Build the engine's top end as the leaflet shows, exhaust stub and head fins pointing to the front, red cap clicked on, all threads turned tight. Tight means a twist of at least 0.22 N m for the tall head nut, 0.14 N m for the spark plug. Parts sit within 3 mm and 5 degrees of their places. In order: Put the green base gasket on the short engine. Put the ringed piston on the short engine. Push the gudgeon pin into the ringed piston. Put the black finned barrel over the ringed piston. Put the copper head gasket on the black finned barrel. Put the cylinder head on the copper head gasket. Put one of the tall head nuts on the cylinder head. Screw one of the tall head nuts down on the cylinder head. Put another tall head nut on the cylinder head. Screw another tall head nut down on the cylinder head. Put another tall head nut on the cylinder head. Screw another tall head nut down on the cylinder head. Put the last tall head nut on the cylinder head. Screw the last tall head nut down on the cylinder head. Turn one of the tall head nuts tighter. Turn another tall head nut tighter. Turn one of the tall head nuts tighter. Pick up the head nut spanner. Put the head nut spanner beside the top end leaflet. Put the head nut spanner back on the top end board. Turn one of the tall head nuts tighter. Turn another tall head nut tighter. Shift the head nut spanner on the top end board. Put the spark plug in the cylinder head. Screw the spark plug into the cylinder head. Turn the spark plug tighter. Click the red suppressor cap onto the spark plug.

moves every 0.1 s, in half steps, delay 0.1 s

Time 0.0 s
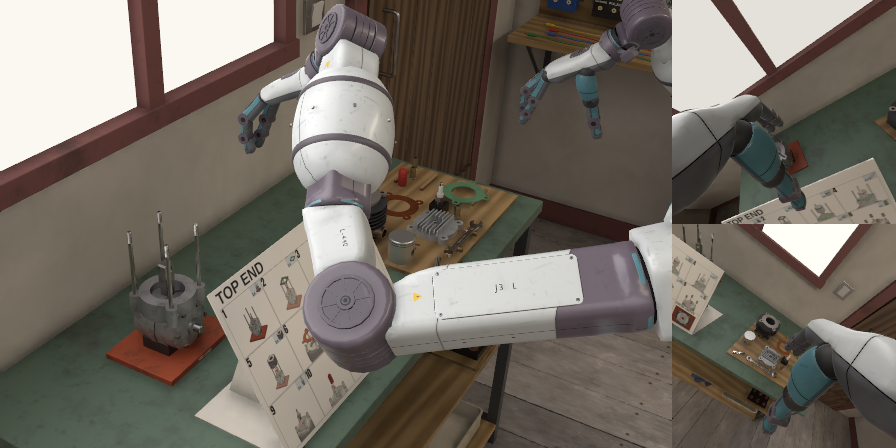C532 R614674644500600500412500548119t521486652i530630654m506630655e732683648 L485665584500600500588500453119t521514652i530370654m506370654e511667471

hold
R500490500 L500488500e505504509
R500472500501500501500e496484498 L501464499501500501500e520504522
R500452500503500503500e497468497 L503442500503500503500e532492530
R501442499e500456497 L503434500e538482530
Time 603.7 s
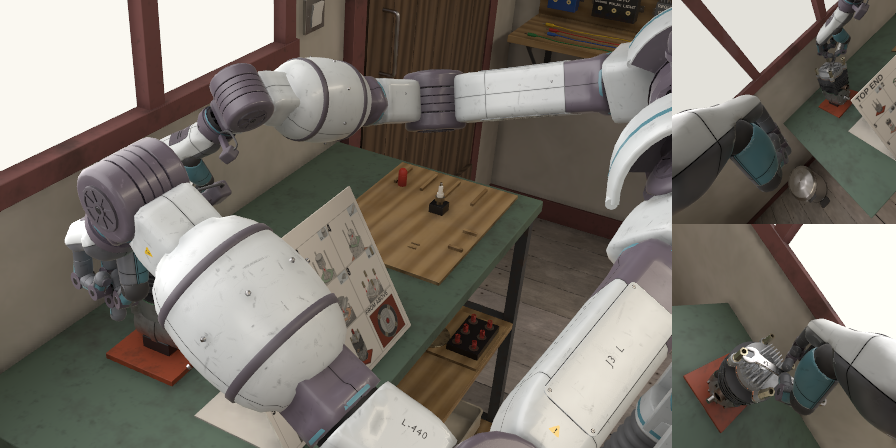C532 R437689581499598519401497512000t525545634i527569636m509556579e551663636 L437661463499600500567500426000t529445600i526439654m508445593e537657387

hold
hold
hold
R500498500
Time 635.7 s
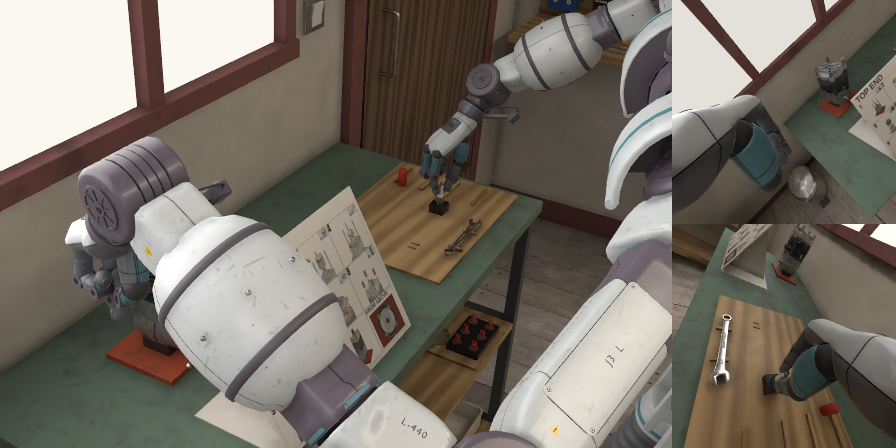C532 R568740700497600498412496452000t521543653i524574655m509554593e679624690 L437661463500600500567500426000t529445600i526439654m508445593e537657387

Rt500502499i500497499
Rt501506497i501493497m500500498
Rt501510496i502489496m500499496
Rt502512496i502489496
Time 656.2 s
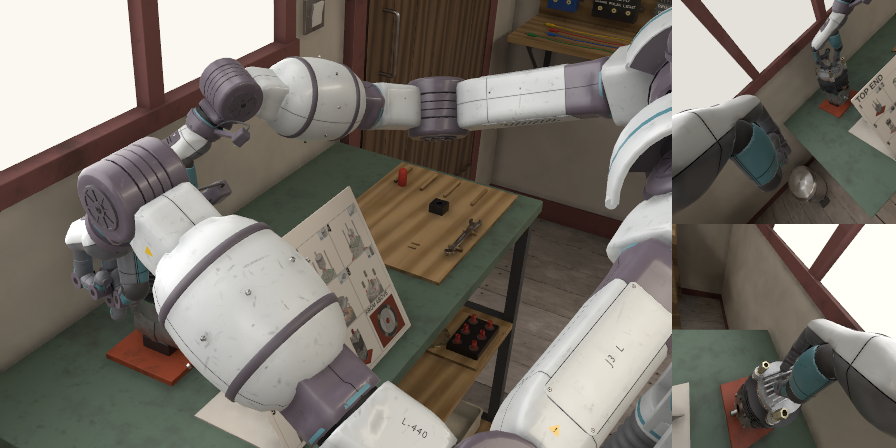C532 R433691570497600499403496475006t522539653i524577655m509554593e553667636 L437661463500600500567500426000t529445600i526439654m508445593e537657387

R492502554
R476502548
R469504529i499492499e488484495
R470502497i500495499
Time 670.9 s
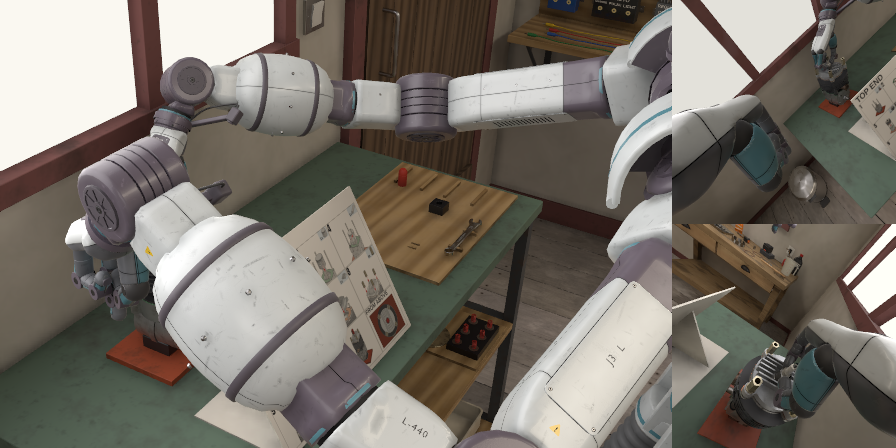C532 R430696573498600494453493412006t524538633i527575636m509554593e546663627 L437661463500600500567500426000t529445600i526439654m508445593e537657387

Rt500504500
Rt500501499i500497499
Rt500501499i500494498m500500497
Ri501494498m500499496
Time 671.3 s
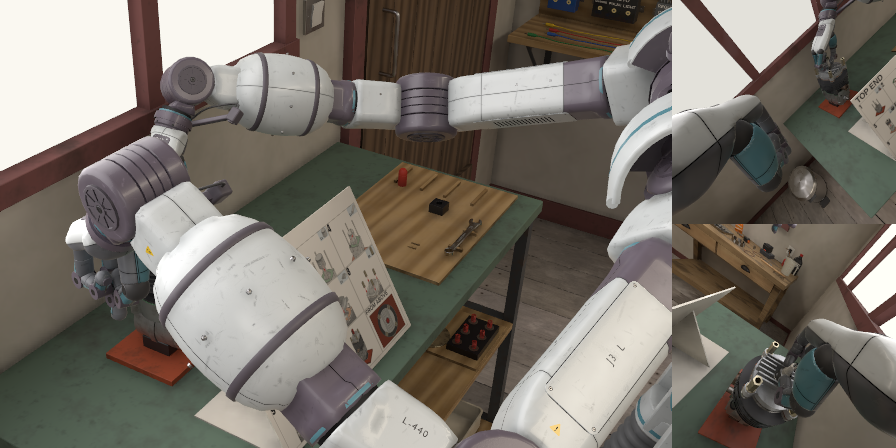C532 R430696574498600494453493412005t524540633i526576636m509554593e547663627 L437661463500600500567500426000t529445600i526439654m508445593e537657387

Rt500502499
Rt501503499i501495498m500500496
Rt501505498i501494498m500500496
Rm500500496
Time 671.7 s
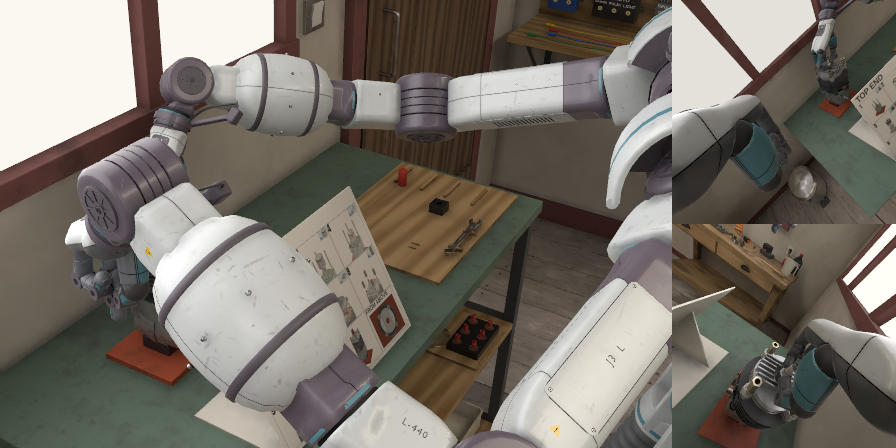C532 R430696573498600494453493412005t524539633i527575636m509554588e546663627 L437661463500600500567500426000t529445600i526439654m508445593e537657387

Rt500506498i501493497m500500497
hold
Ri501492496m500501500
Rt501507497
Rt501508497i502491496
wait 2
Rt501509496i502489495
hold
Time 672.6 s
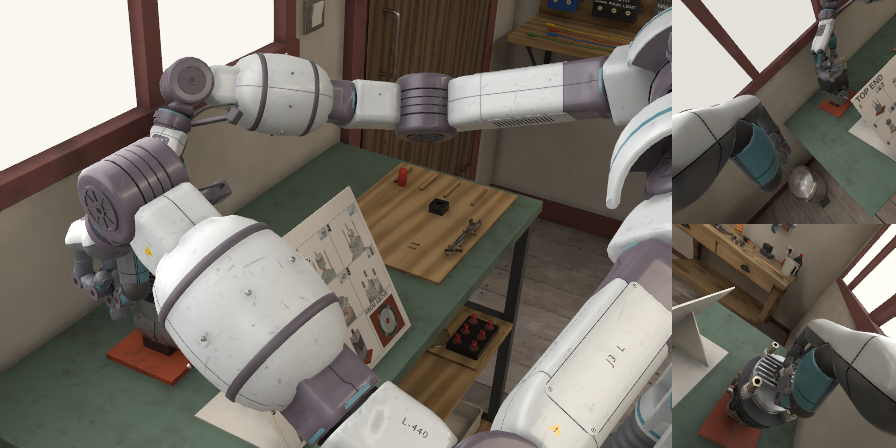C532 R430696573498600494453493412005t524539633i527575636m509555585e546663627 L437661463500600500567500426000t529445600i526439654m508445593e537657387

Rt501510495i502488494m500500499
hold
Rt501512495i502487494m500500498
hold
R501502501500502500500
R501502501500512500500t501513494i502486493m500500499
R501502501500522500500
R501502501500528500500t502514493i502485492m500500499
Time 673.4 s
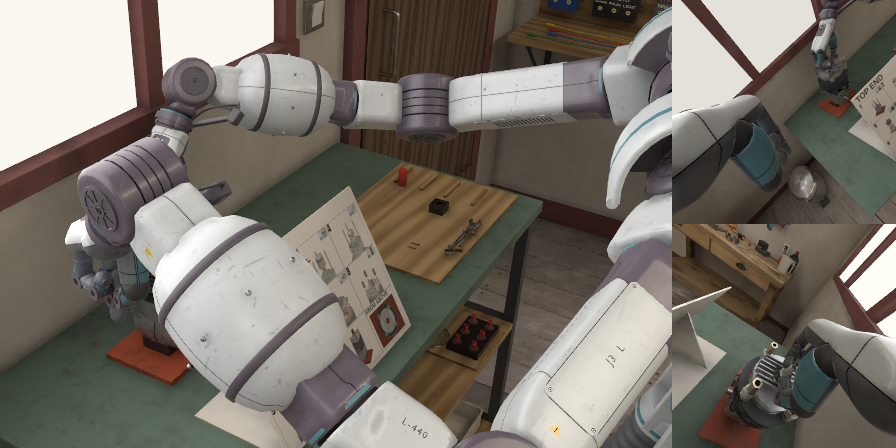C532 R430696573498600494448493415005t523539633i527574636m509555582e547664628 L437661462500600500567500426000t529445600i526439654m508445593e537657387

R500502503500526500500
R500502503501518501500t504515493i503484491m500500499
hold
Rt504517492i503483491m500501498
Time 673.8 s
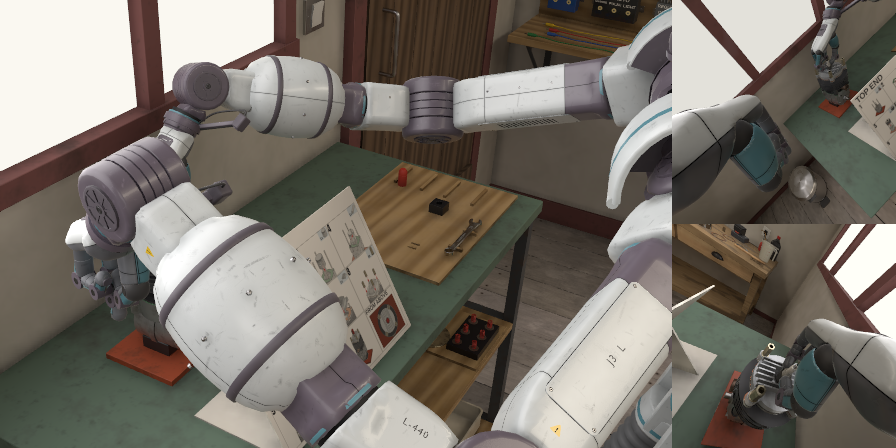C532 R430696573496600495436494423005t522539633i526574636m509555582e550666632 L437661462499600500567500426000t529445600i526439654m508445593e537657387

hold
Ri504482490
R500502503500508500500t505518491m500500499e505498512
R501502501500514500500
R504502498500512500500
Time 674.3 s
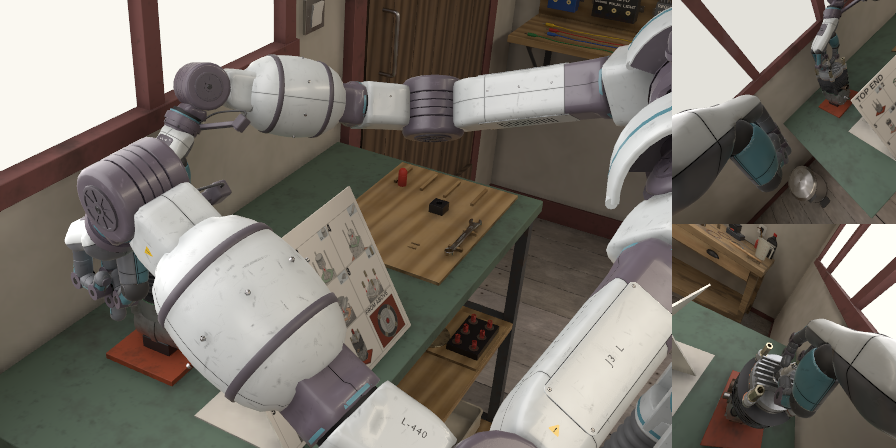C532 R430696574496600495433493426004t525540634i533573636m509556580e551666633 L437661463500600500567500426000t529445600i526439654m508445593e537657387

hold
hold
hold
R500500500500500500500t503518490i496482489m500500499
hold
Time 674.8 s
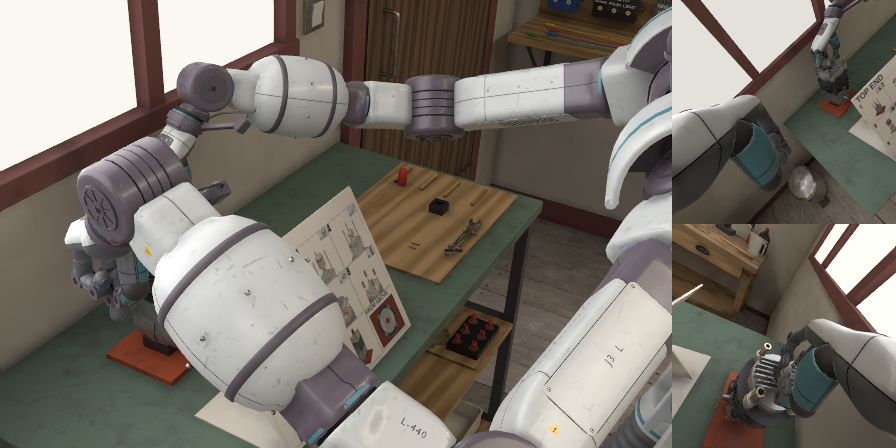C532 R430696574496600495430493429004t525540634i534573636m509556579e551666634 L437661463500600500567500426000t529445600i526439654m508445593e537657387

hold
hold
Rt503516492i496483489
Rt501507497i497493496
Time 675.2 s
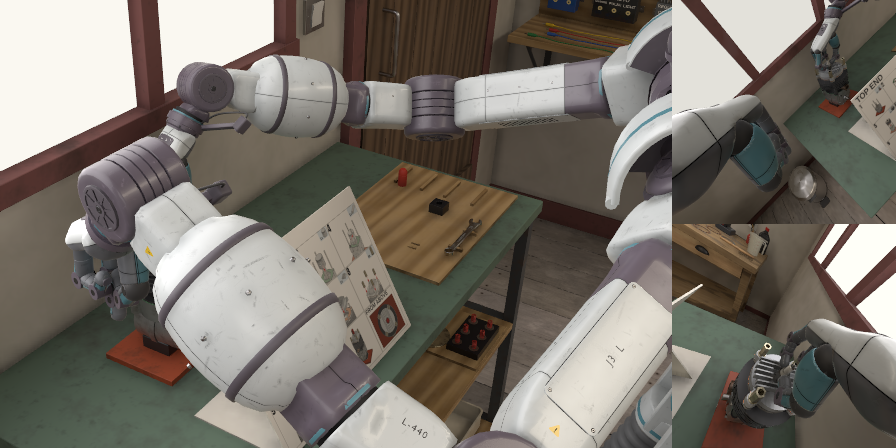C532 R429696574496600495430493429004t525540634i534573636m509556578e551666634 L437661463500600500567500426000t529445600i526439654m508445593e537657387

Rt499500500i499500500
Rt500499500i497502501
R500500500i500502500
Rt501498500
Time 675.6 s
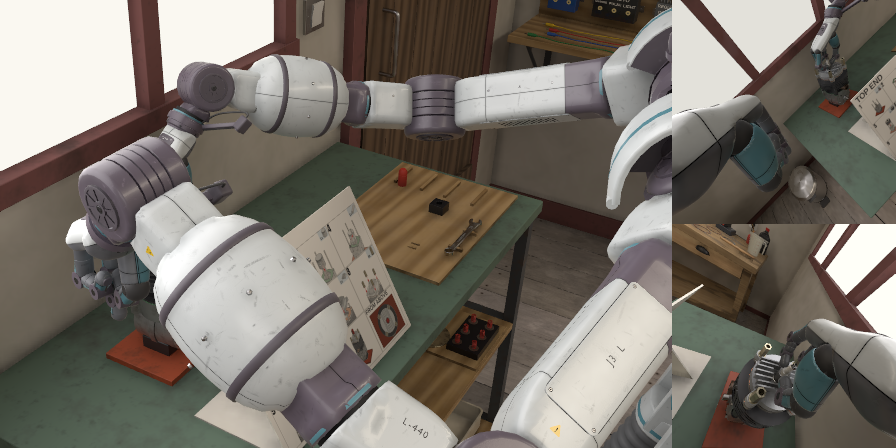C532 R430696574496600495430493429005t524539634i534573636m509556578e551666634 L437661463499600500567500426000t529445600i526439654m508445593e537657387

Rt500497500i499504500m500499503
Rt500495500i498507500m500499506
Rt500492501i495510500m500500507
Rt500495500m500500508
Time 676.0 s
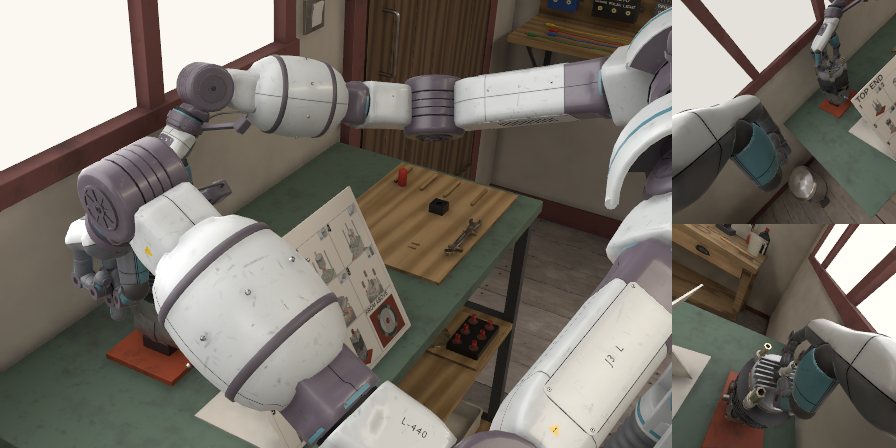C532 R430696574496600495430493429011t525535634i533579636m509554582e551666634 L437661463500600500567500426000t529445600i526439654m508445593e537657387

Rt500498499i495504499m499500507
Rm499500506
Ri497500499m500500504
Ri498500500
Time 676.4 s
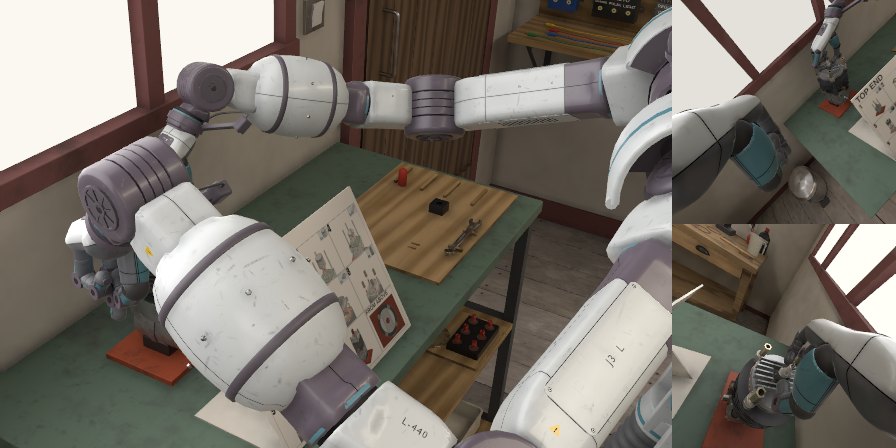C532 R430696574496600495430493429017t524532633i527585635m508555591e551666634 L437661463500600500567500426000t529445600i526439654m508445593e537657387

hold
Rm500500501
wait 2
R501502499500488500500
R503504497500476500500
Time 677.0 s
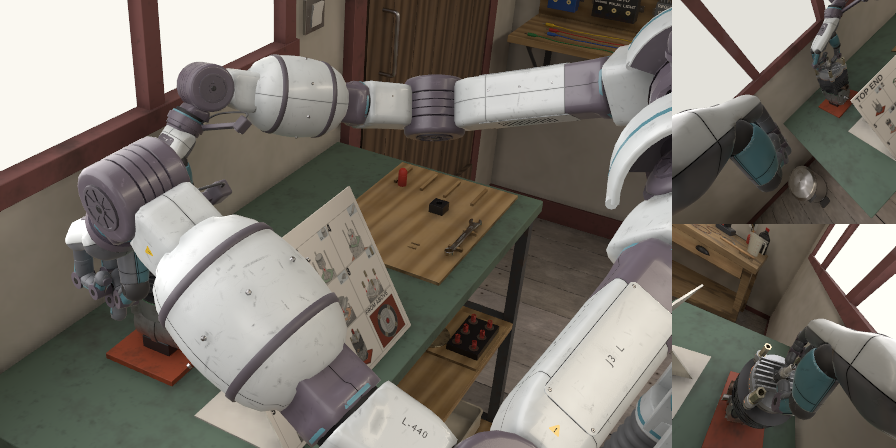C532 R430696574496600495430493429017t524532633i526585635m509554593e551666634 L437661463500600500567500426000t529445600i526439654m508445593e537657387

R501502499499470499500
R500502500499470499500
R500500500500470500500
R499500499500470500500
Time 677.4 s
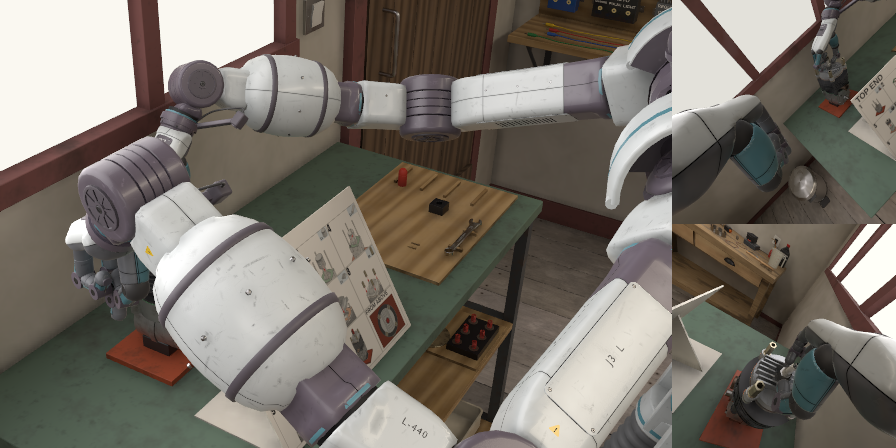C532 R430697574497600494445493417017t524532633i526585635m509555593e548665630 L437661463500600500567500426000t529445600i526439654m508445593e537657387

R499498499500480500500
hold
hold
hold
